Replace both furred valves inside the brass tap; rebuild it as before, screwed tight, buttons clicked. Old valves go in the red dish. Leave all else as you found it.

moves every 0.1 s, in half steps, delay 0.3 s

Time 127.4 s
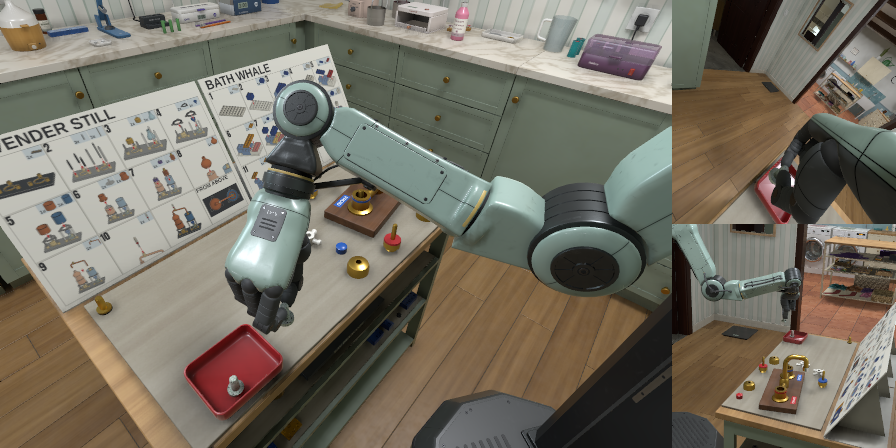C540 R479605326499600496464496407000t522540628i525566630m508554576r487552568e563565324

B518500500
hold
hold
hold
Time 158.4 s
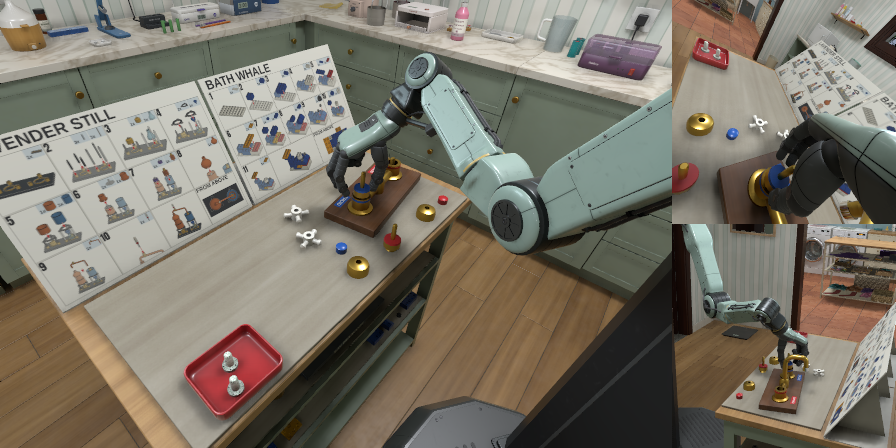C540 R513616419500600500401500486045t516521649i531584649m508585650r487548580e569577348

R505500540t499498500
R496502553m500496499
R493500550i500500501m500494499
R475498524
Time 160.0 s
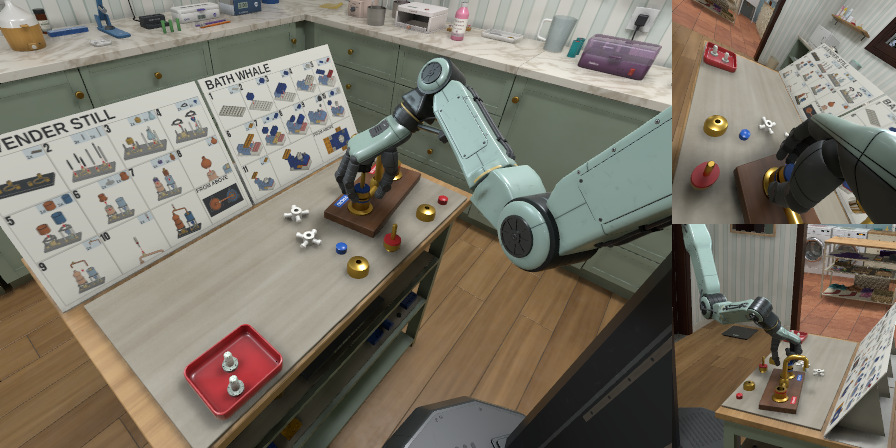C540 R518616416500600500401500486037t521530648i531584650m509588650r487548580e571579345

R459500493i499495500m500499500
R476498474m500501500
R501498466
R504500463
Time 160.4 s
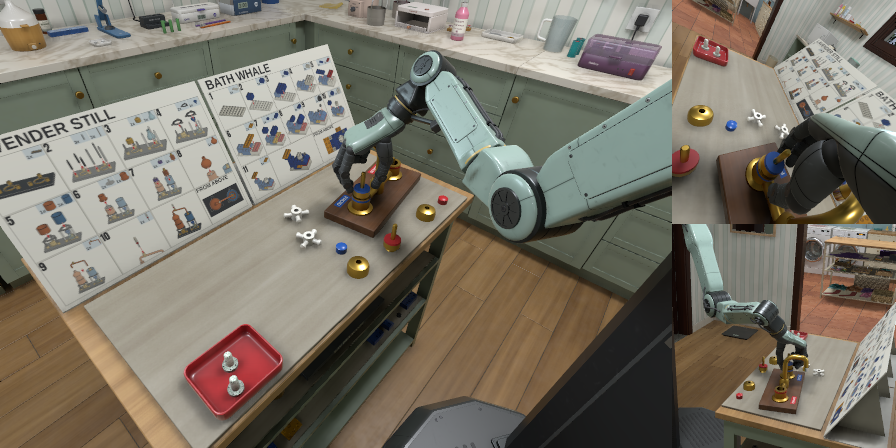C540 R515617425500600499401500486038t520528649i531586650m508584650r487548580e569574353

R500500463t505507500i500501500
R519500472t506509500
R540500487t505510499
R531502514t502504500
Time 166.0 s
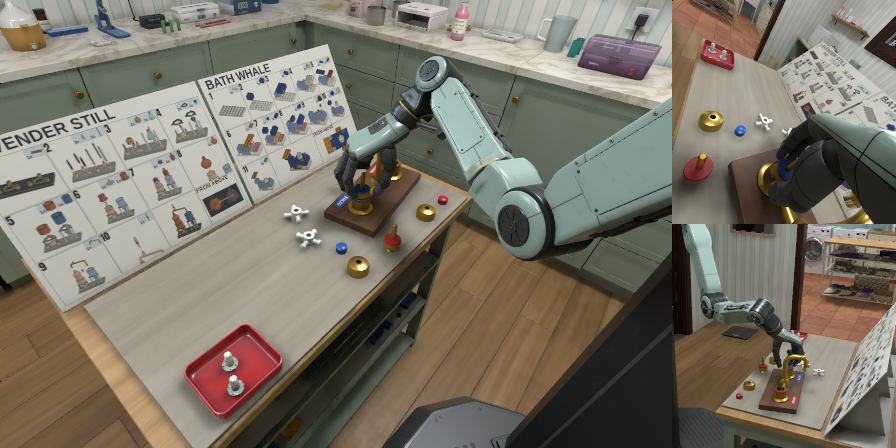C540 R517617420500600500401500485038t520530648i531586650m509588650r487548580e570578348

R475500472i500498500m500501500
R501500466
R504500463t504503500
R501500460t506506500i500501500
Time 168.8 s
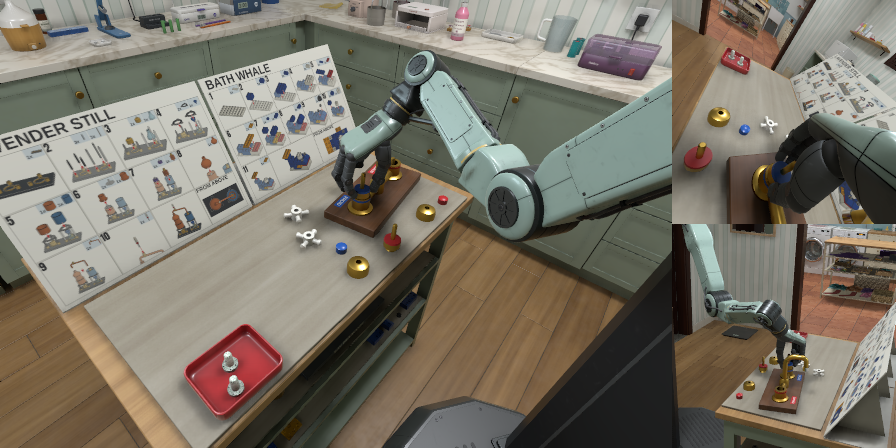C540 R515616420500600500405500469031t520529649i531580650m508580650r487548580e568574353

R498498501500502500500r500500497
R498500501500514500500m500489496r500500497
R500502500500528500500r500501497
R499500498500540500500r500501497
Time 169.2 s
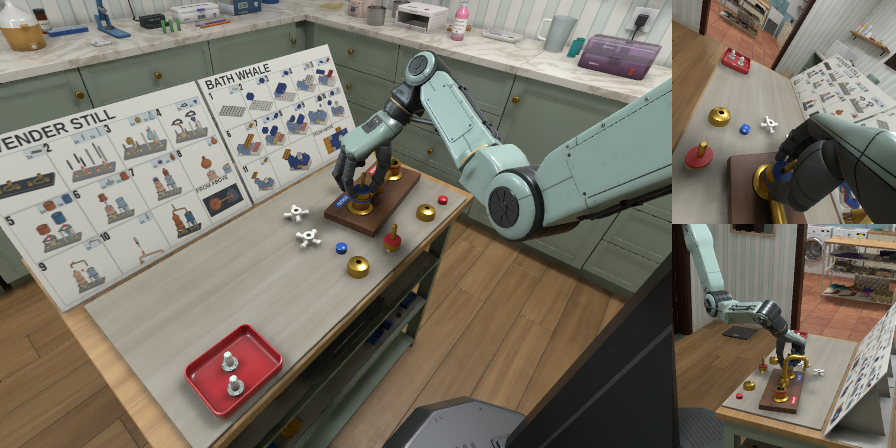C540 R516617420500600500405500469028t520532649i531579650m507579650r487549575e568574353

R498500499500550500500
R498500501500558500500r500501497
R498500501500562500500
R498500499502564499500
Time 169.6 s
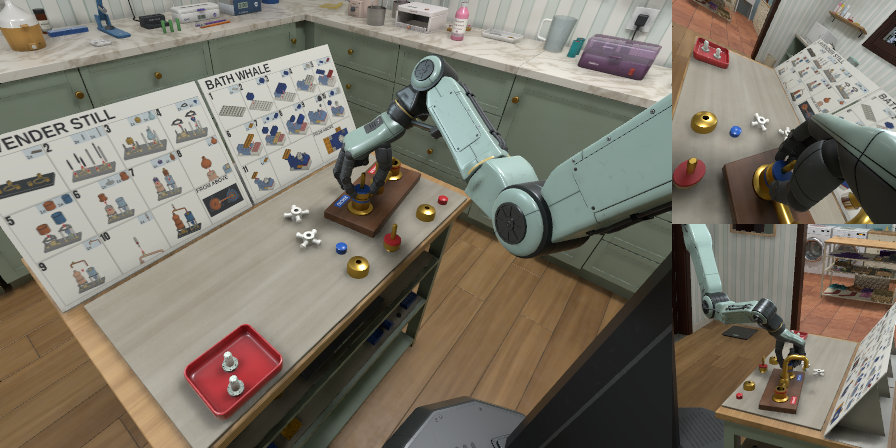C540 R516617420500600500400500493028t519532649i531579649m508579650r487550571e570577349

R498500501502566499500r500501498
R498500501502566499500
R500500500502560499500
R501500502502538501500t508523494
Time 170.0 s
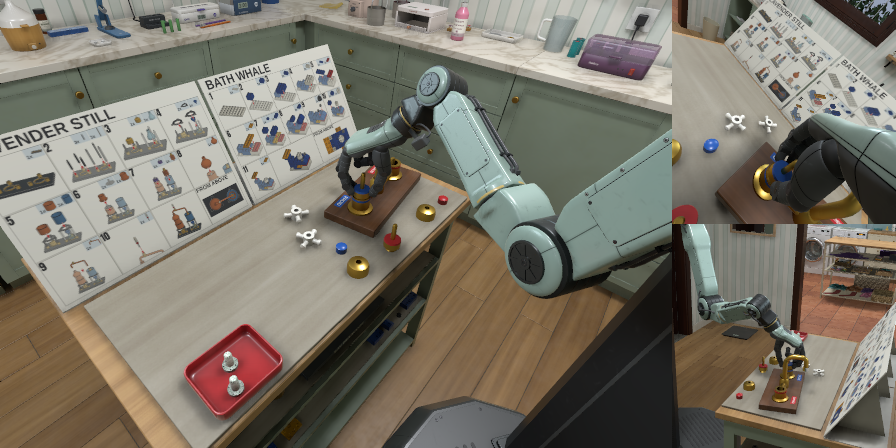C540 R516617420500600499408501539027t517532648i531578649m508579650r487550568e572583337

Rt510523494m500488496
R501500502500504500500
Rt512523494i498491498
hold
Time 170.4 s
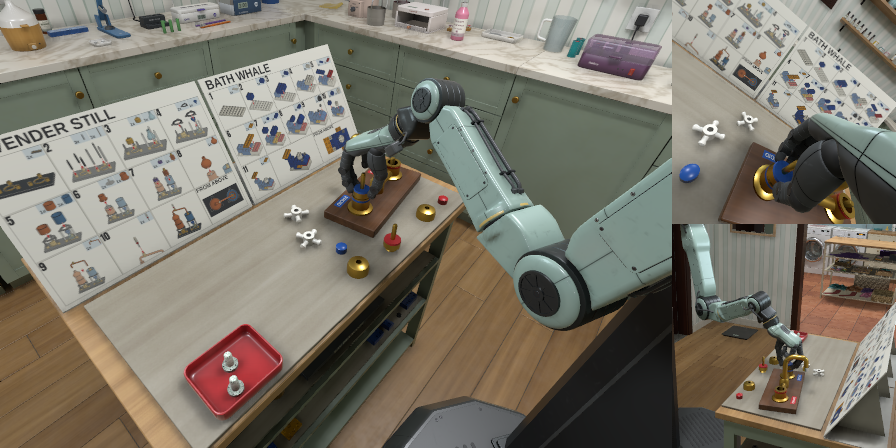C540 R515617419500600500427500568027t514533648i531578649m508579650r487551567e573586327

R499498502500500500500t509518496i498493498m499491497
R498498501500494500500t502506499i499498499m500497499
R500498500500486500500t499500500i500500499m500501500
R501498502500484500500t499500500i500501500
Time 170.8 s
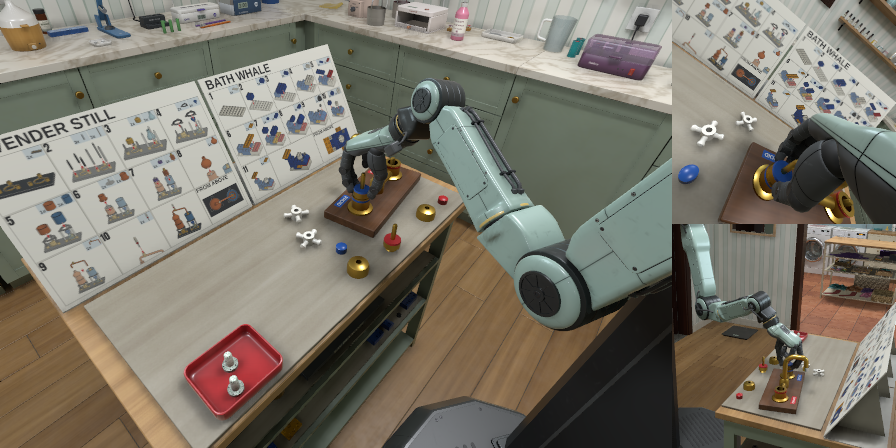C540 R515617420500600500427500568027t516532648i532578650m509579650r487551567e573586327

R500498500500488500500m500501500
R500498500500494500500t500500499i500501500m500501500
R500498500t500498499i500503500m500503500
R500488500t501494500i500508500m500507500r500499504
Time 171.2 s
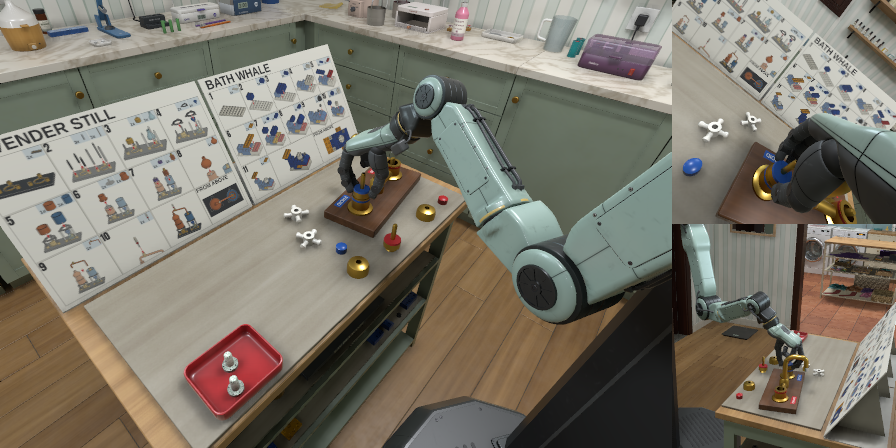C540 R515617420500600500420500561031t515530649i532579649m509581650r487551567e573585329

R500474500t503490500i500510500m500509500r500498506
R500454500t504490501i499511501m500510500r500499506
R500438500499498498500t503490500i499511500m500510499r500499507
R500432494m500508500r500499506
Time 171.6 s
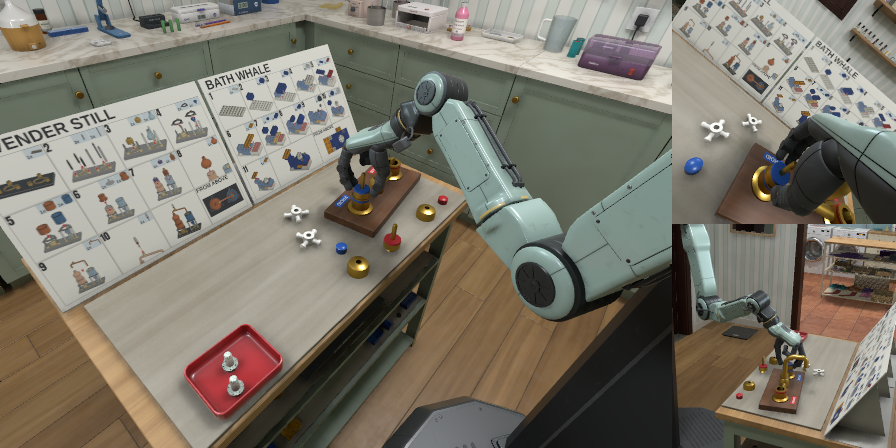C540 R515615420500600500420500559041t515526648i532585649m509586650r487550569e573585330

R500440485500496500500i500504500r500499505
R497462459500488500500
R496482433500482500500
R494504406498474501500
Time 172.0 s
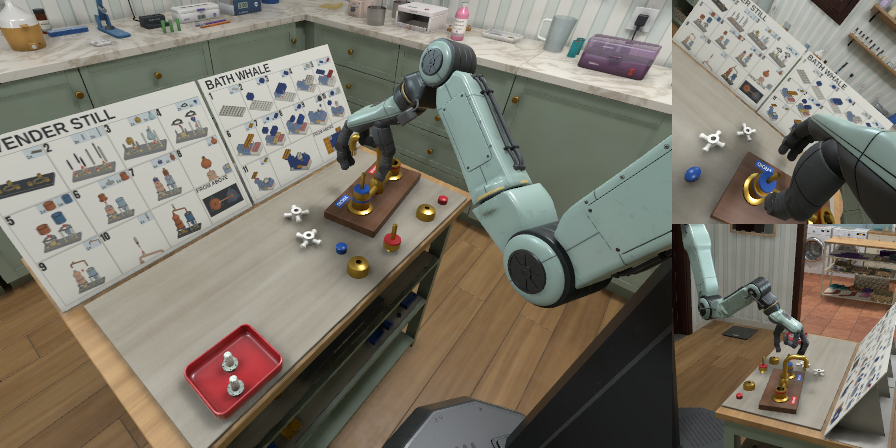C540 R515601419500600500419500558064t519515648i531598650m509598650r487549578e571584334

R492522390498466501500
R492534384498462499500
R493542388498462499500
R494556406498466501500
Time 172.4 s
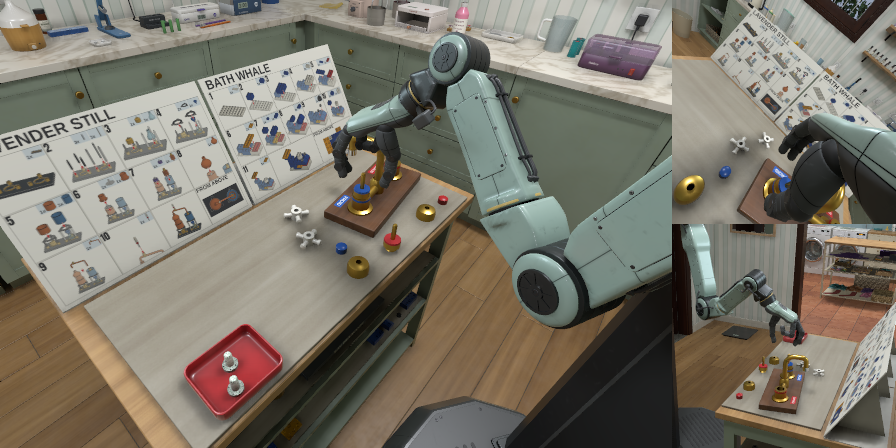C540 R514599403500600501410499544065t519514648i531598650m509599650r487548579e573586328

R494568429498472501500
R496564457498482501500
R499552482498490501500
R501528496
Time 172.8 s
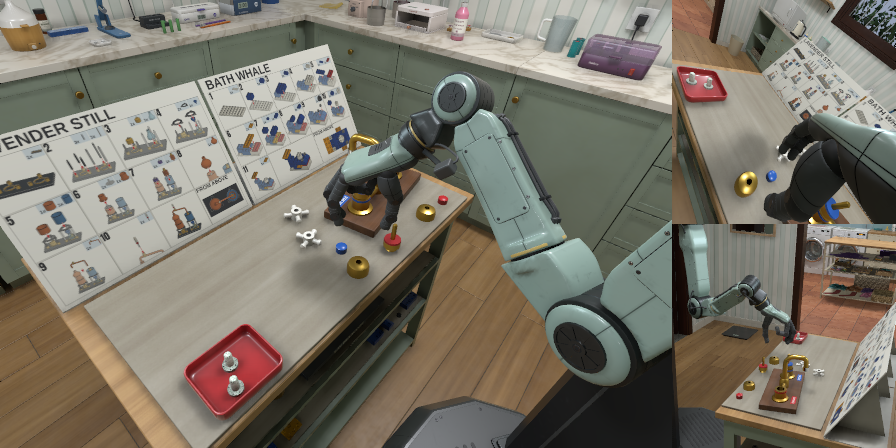C540 R513609380500600501402500519065t519514648i531598650m509599650r487548579e578589312

R502510499500498500500
hold
hold
R500522500t500503500i500498500m500498500
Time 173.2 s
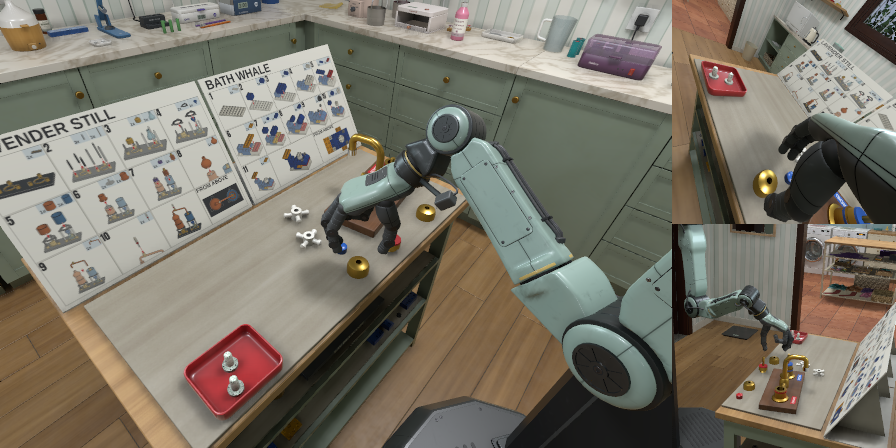C540 R513618376500600500401500512065t519514648i531598650m509599650r487548580e581590306

R501544502t500506500i500495500m500495500
R500550500t500506500i500495500m500495500
R500546500t500505500i500495500m500495500
R500538500i500495500m500495500
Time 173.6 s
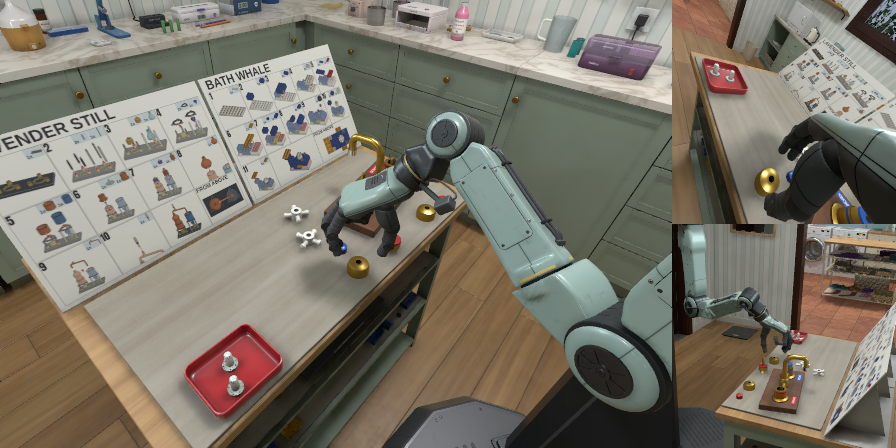C540 R513622376500600500401500512063t519516648i531597650m509598650r487548580e582590306

R500526500t500503500i500495500m500495500
R500512500t500503500i500495500m500494500
Rt500503500i500495500m500494500
Rt500503500i500495500m500494500
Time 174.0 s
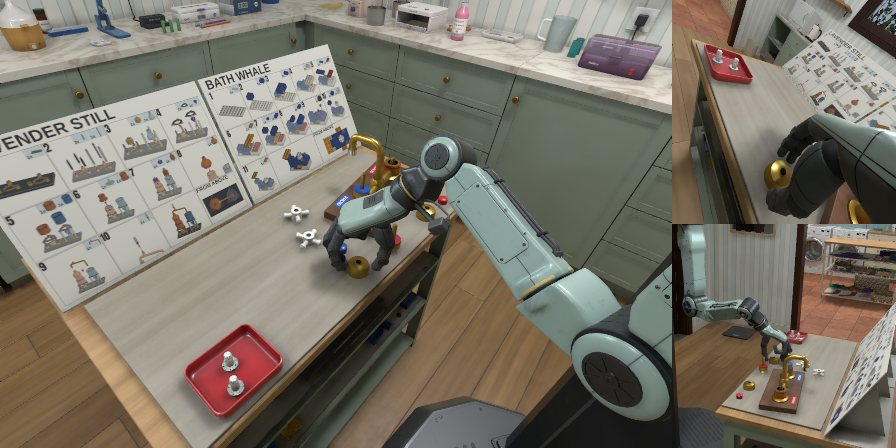C540 R513631377500600500401500512050t519521648i531590650m509591650r487548580e583590304

Rt500504500i500495500m500494500
Rt500499500i500495500m500499500
Rt500502500i500499500m500498499
Rt501509499i499497499m499496498r500500498
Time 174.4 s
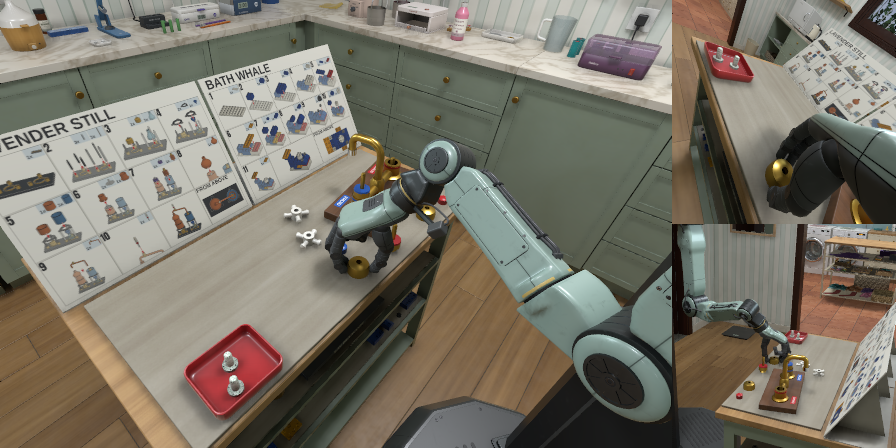C540 R513632377500600500401500512041t519524649i531584650m509584650r487548580e583590303

Rt501515497i499495498m499493497r500500496
Rt501516497i499493498m500493498
Rt501516497i499492498m500492498r500500496
Rr500500497
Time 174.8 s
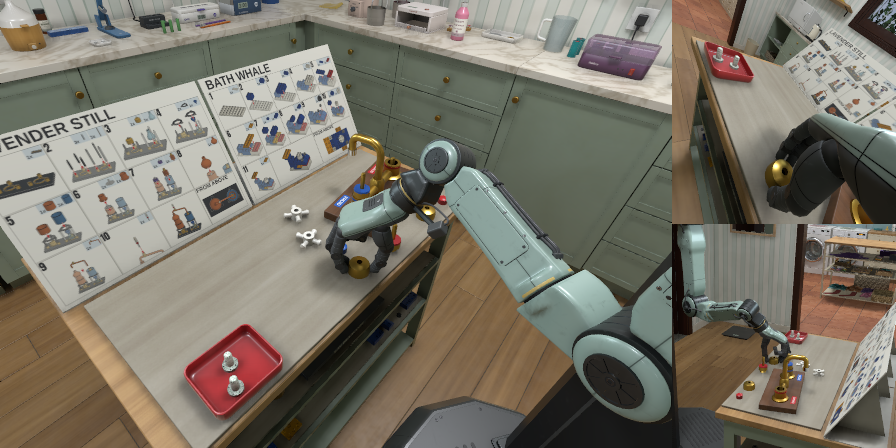C540 R513632377500600500401500512039t520525649i531583650m508583650r487548578e583590303

R500496500r500500497
R500480500r500501497
R501460504
R502436522t500516497r500501497
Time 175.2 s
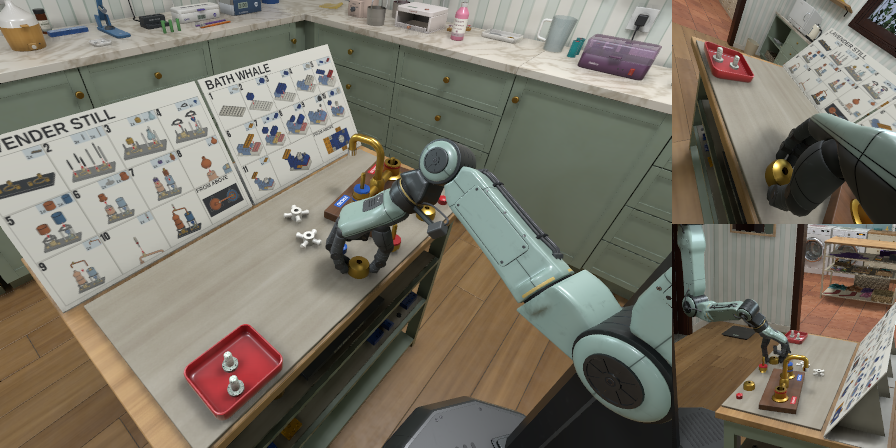C540 R513632377500600500401500512038t520526648i531582650m508582650r487548573e583590303

R502420545
R502416574r500501498
R504420595
R505428607r500502498
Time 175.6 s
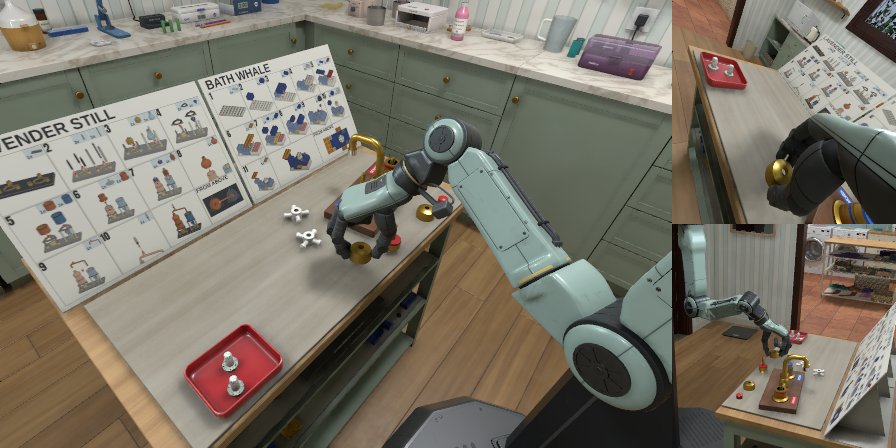C540 R513621380500600501401500512038t520526648i531582650m508582650r487550570e581590306

R506438609
R505454600
R506470588
R504490565
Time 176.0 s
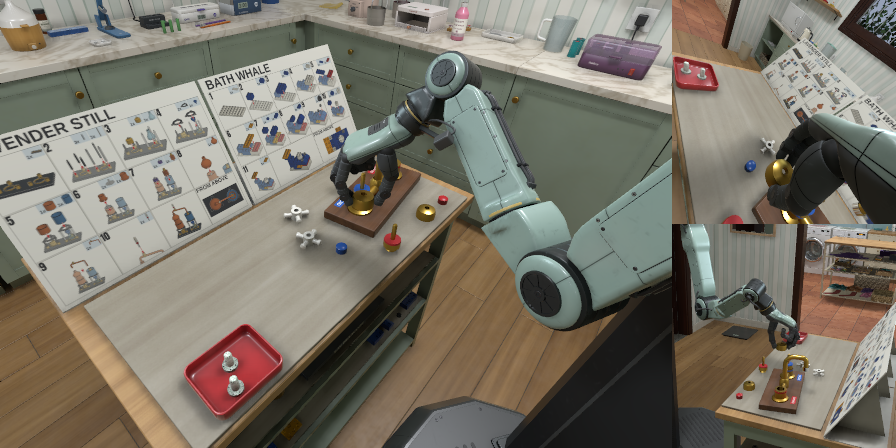C540 R514605401500600500401500512038t520526648i531582650m508582650r487551568e574586327

R502504545
R502506522
hold
R499500498
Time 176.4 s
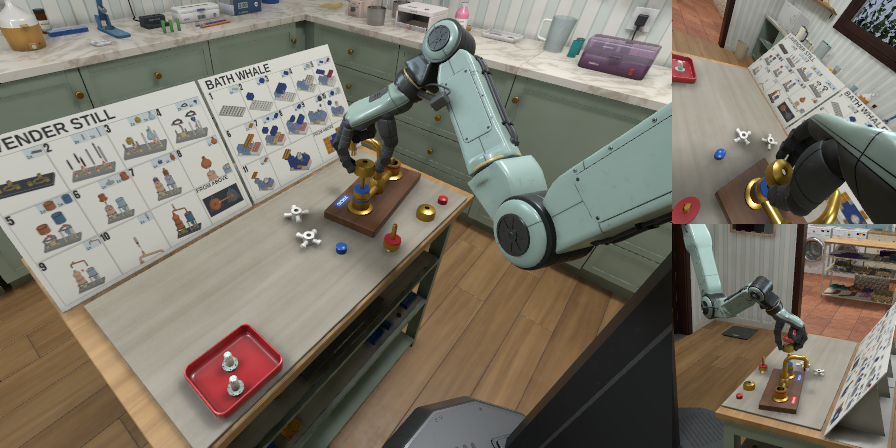C540 R515600418500600499401500512038t519526648i531582650m508582650r487552567e570579345

hold
hold
hold
R500510500
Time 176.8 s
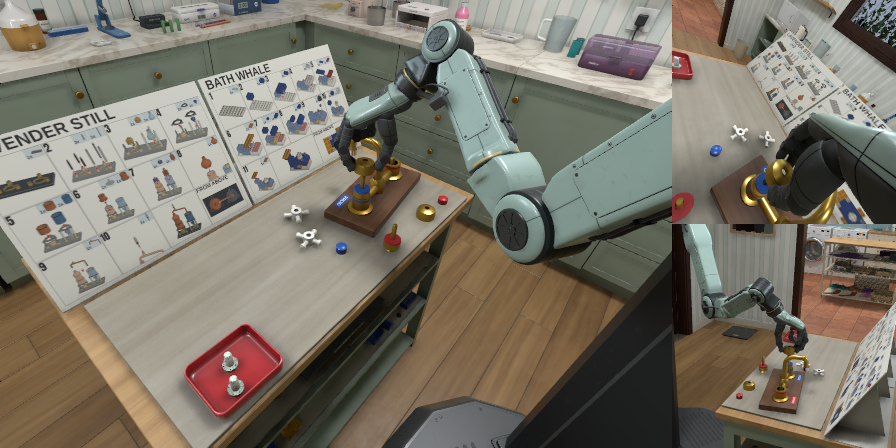C540 R515601420500600500401500512038t519526648i531582650m508582650r487552567e570578347

R499520498
R499530498
R500538500
R500544500
R500546500
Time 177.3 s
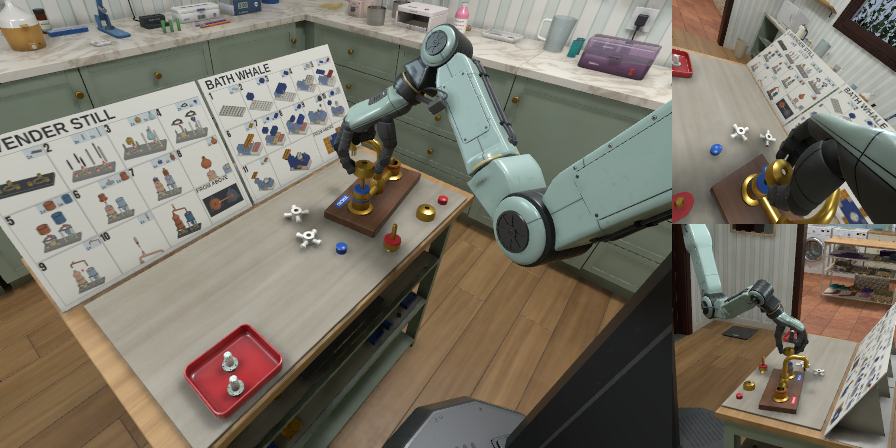C540 R515603420500600500401500512038t519526648i531582650m508582650r487552567e570579346

R500538500
R499526498
R501514498
hold
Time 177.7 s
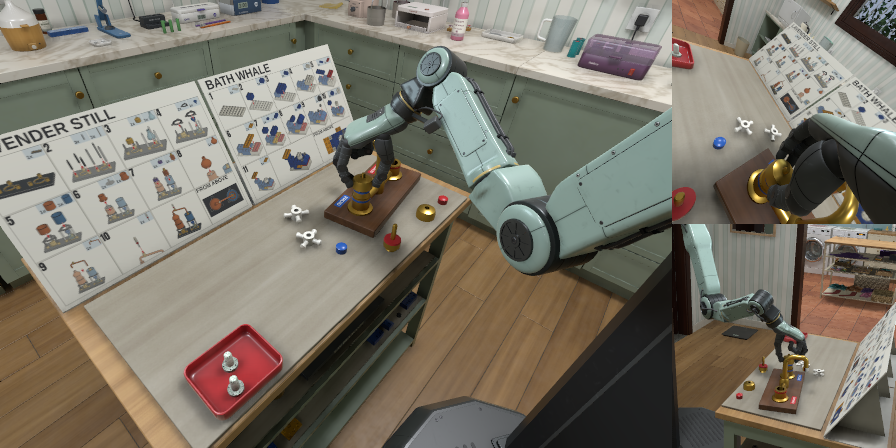C540 R515612420500600500401500512038t519526648i531582650m508582650r487552567e571580343

Rt499515497
hold
Rt500512498i500495499m500494498
R500500500t501504500i500498500m500498500
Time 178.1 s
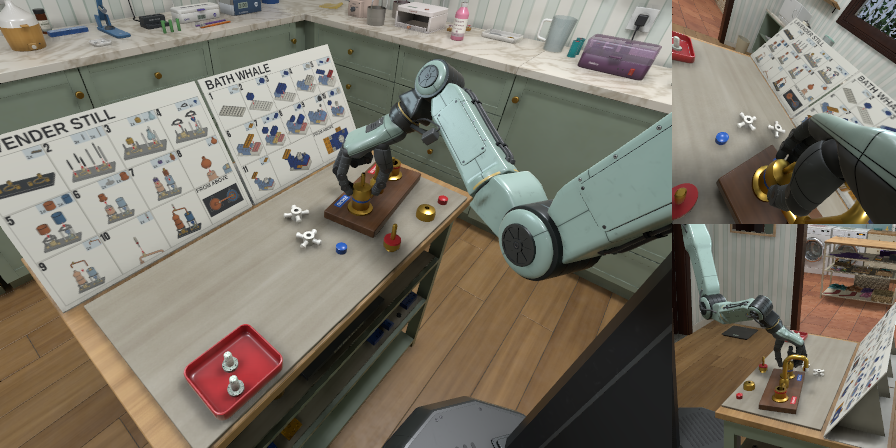C540 R515616420500600500401500512038t519526648i531582650m508582650r487552567e571581342

R500502500t501500500i500501500m500501500
Rt501500500
R500502500t500499500i500501500
Ri500501500m500501500
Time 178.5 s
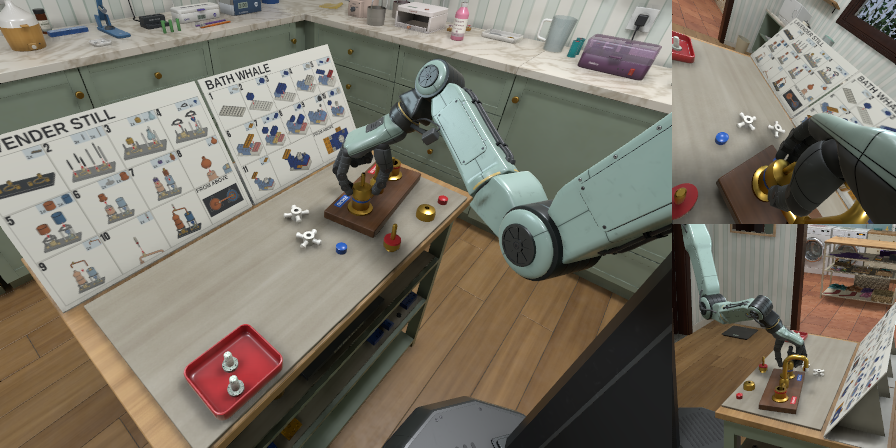C540 R515616420500600500401500512039t519525649i531582650m508583650r487552567e571581342

Rt500497500i500503500m500503500
Rt500493500i500508500m500509500r500498504
R500498500t500491500i500510500m500511500r500497507
R500488500t500494500i500508500r500497508
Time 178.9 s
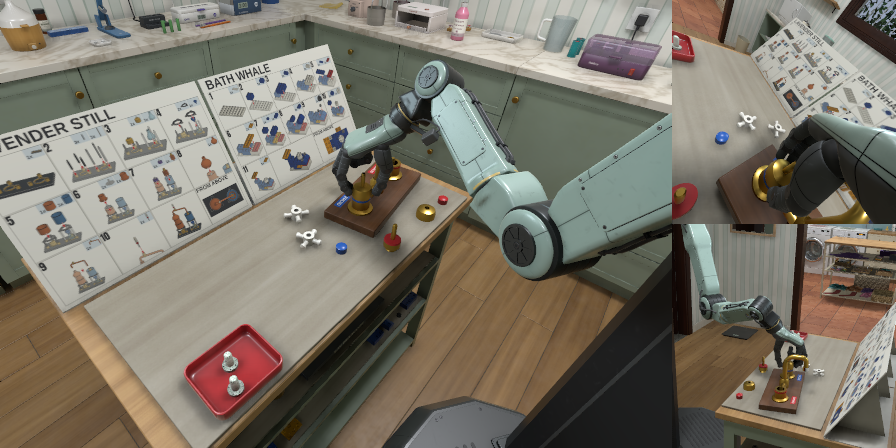C540 R515617420500600500401500512042t519523649i531584650m508584650r487552567e571581342

R500476500t500499500r500499507
R501460498500498500500i500502500r500500505
R506450490500496500500r500500503
R519454470500490500500r500500502
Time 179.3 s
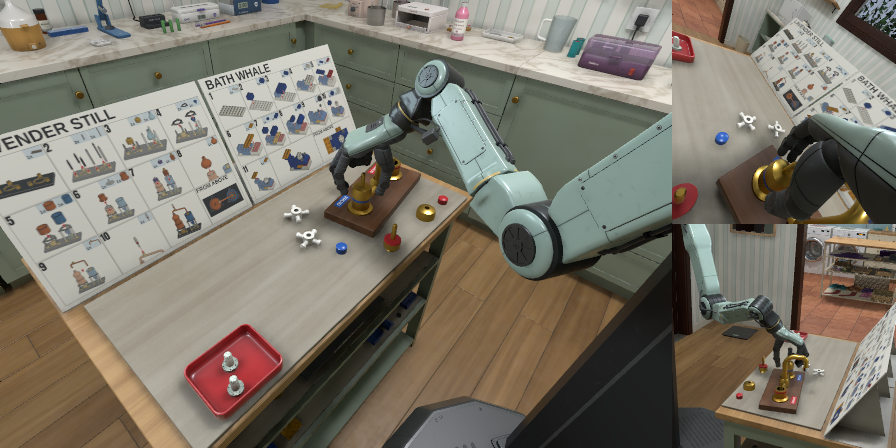C540 R515616420500600500401500512060t519515649i531594650m508595650r487549574e571581342

R534468445498482501500
R548484420498474501500
R557500407500468500500
R551524415498470499500
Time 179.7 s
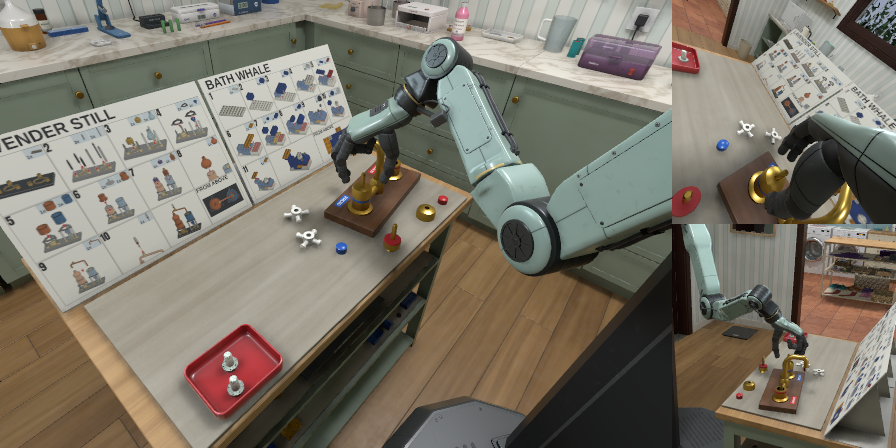C540 R517606417500600501400500508061t519516649i531596650m508596650r487548579e571580343

R540542435498474499500
R524550460498480499500
R512548482498488499500
R503528495
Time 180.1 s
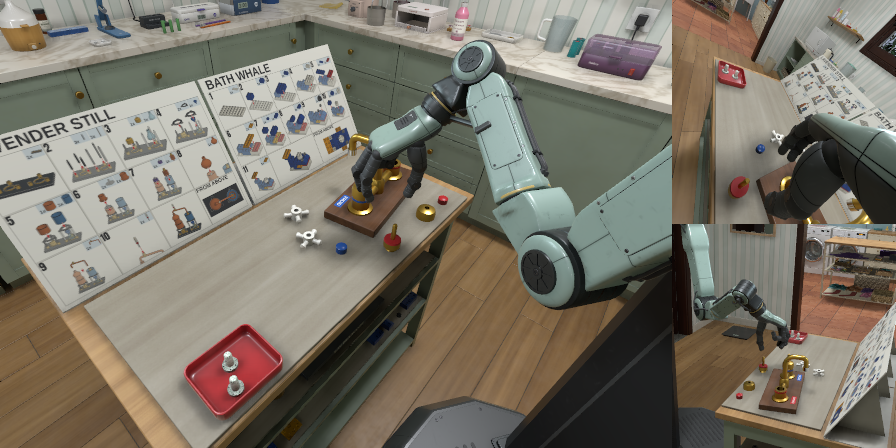C540 R528606399500600501401500487061t519516649i531596650m508596650r487549580e576585332

R501508498
hold
hold
R500524500t500502500i500498500m500498500
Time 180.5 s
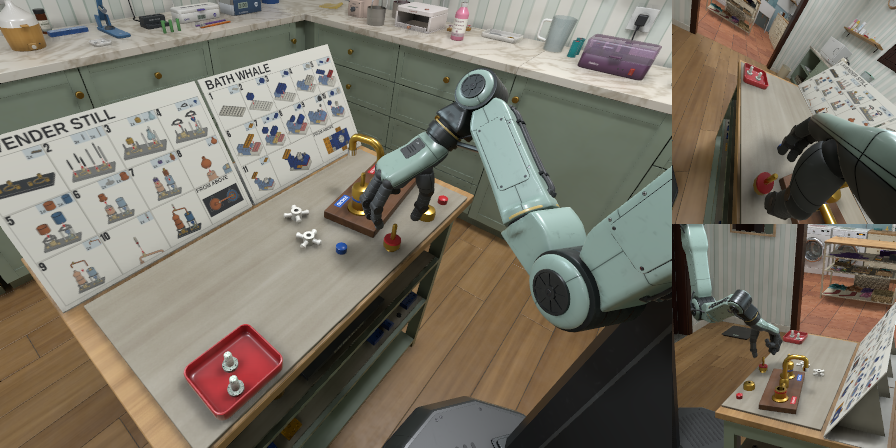C540 R531615393500600500403500478061t519516649i531596650m508596650r487549580e578587326

R500550500t500505500i500495500m500494500
R500558500
R500554500t500505500i500495500m500494500
R500542500t500504500i500495500m500494500
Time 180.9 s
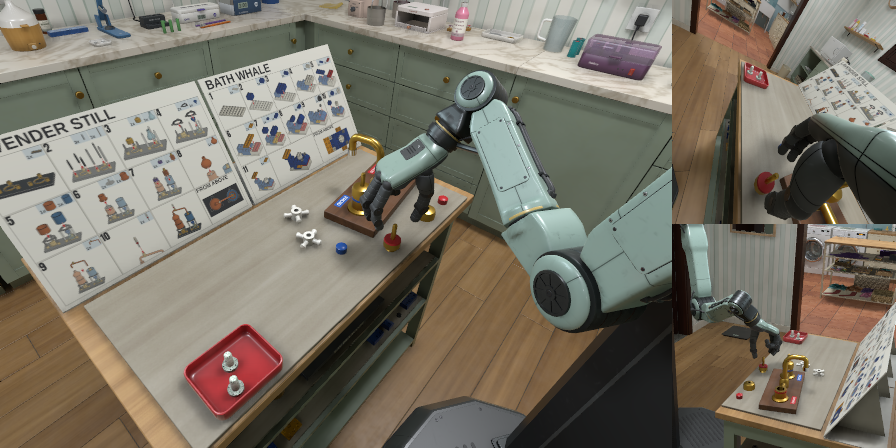C540 R531617393500600500403500478060t519516649i531596650m508596650r487549580e578587326

R500530500t500504500i500495500m500494500
R500514500t500504500i500495500m500494500
Rt500505500i500495500m500494500
Rt500505500i500495500m500494500
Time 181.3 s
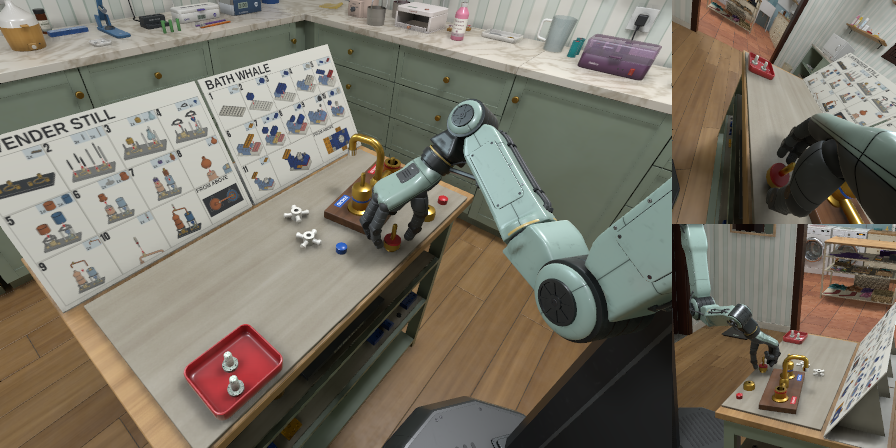C540 R531629393500600500403500478047t519522649i531589650m508588650r487549580e579587323

Rt500505500i500495500m500494500
Rt500505500i500495500m500500499
Rt500500499i500495500
Rt500502499i500499500m500498499
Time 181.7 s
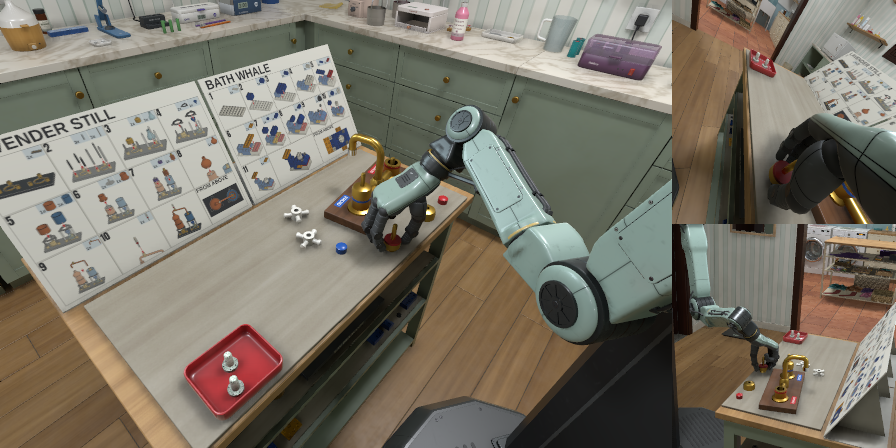C540 R531630393500600500403500478034t519528649i531582650m508580650r487549580e579587323

Rt501509498i499497499m500493499r500500499
Rt501516497i499495498m500492498r500500496
Rt501516497i499494498
Rm500492497r500500496
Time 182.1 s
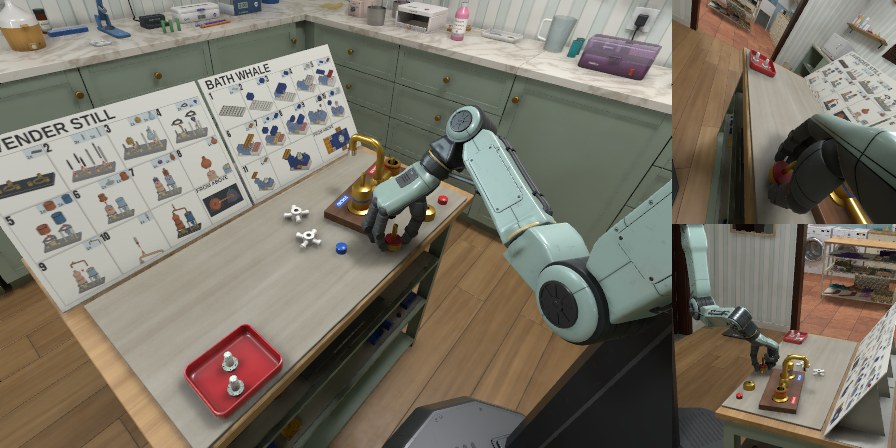C540 R531630393500600500403500478032t519528649i531578650m508580650r487549580e579587323

R500498500t501516496r500500497
R500482500r500500497
R501464504i499494498r500501497
R508446521500502500500i499493498r500501497
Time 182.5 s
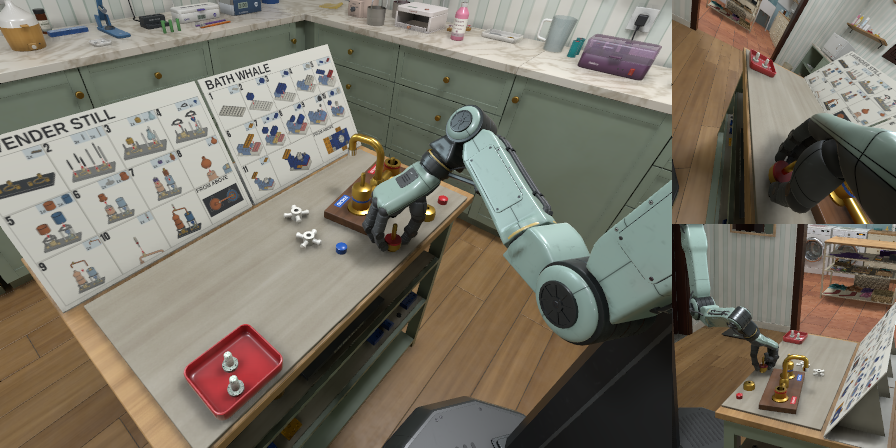C540 R531630393500600500403500478029t520530649i531578650m508578650r487549575e579587323

R518434541500504500500t501517496m499490496r500501497
R530438570500506500500t501519495i499492498r500501497
R539452593500506500500t501520495i499491498m499489496
R543462606498508501500r500501498
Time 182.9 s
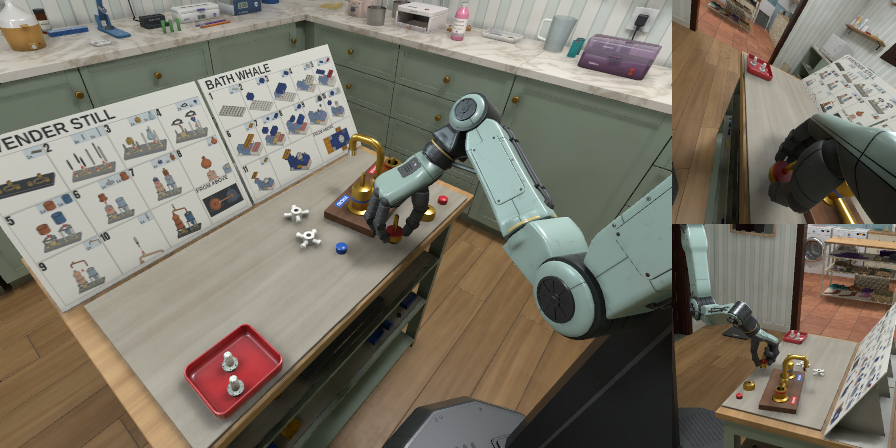C540 R532623395500600500402500478029t520530649i531578650m509578650r487550571e579587325

R543468608500510500500r500501499
R539470609501510498500
R530472612501510498500
R508478610502508499500
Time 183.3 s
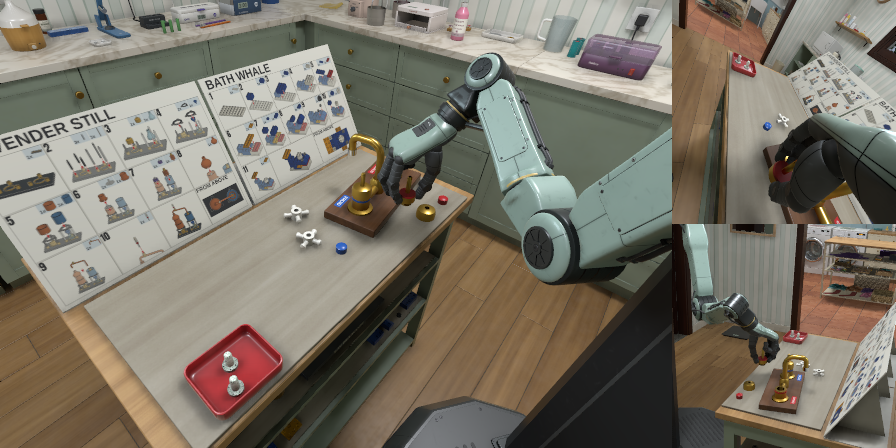C540 R540612414499600500401499483029t520530649i531578650m508578650r487551568e579581343

R490484605502508499500
R467494590502506499500
R454506573502506499500
R460520549
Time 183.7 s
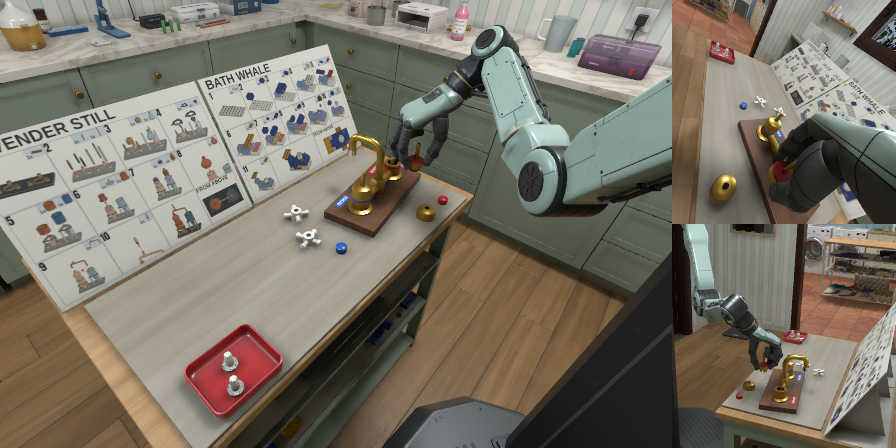C540 R546606438500600499400500490029t520530649i531578650m508578650r487551568e581569364

R474526526
R488520510
hold
hold
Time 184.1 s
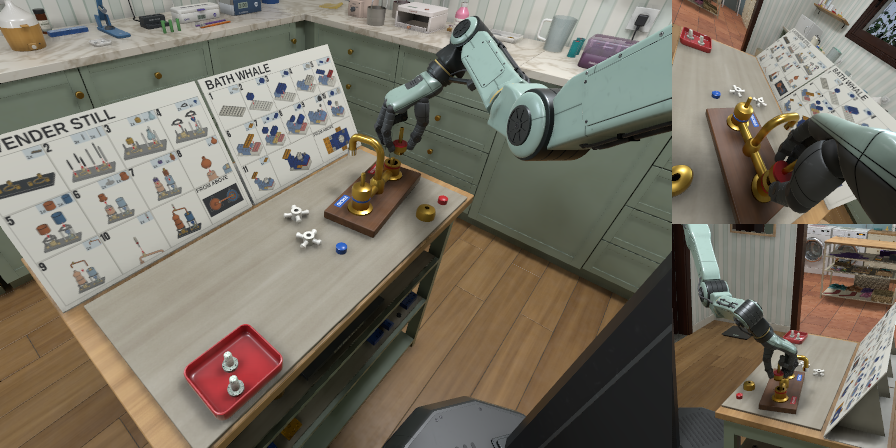C540 R539608455500600498400500494029t520530649i531578650m508578650r487551568e577556377

hold
hold
R500512500
R499524498
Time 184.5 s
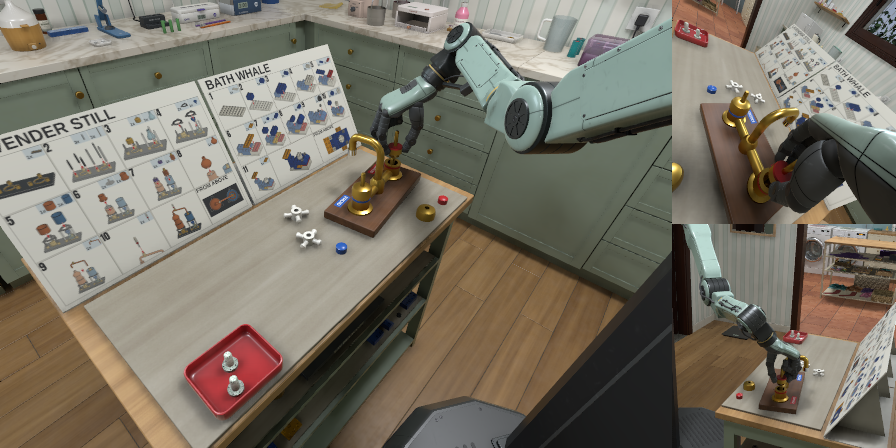C540 R537610456500600499400500494029t520530649i531578650m508578650r487551568e576555378

R499528498
R500526500502504499500
R500514500502514499500
R499504498501526502500
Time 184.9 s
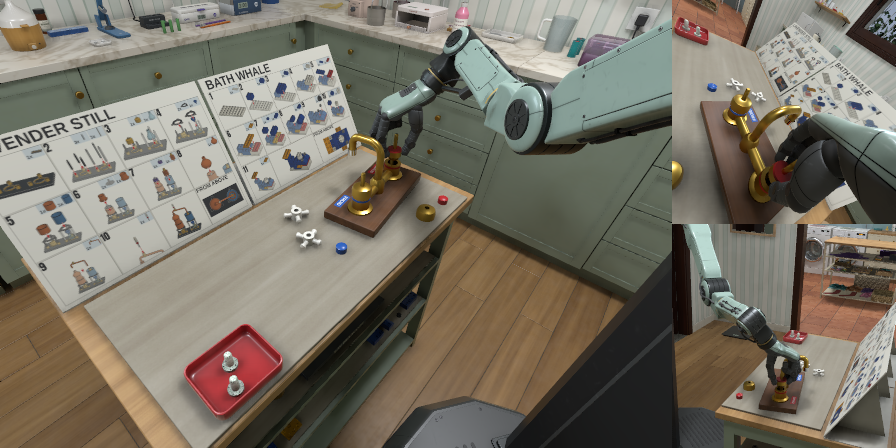C540 R537613456500600499400500494029t520530649i531578650m508578650r487551568e576555378

R500502500501538502500
R500502500500548500500
R500502500499554498500
R500502500500560500500
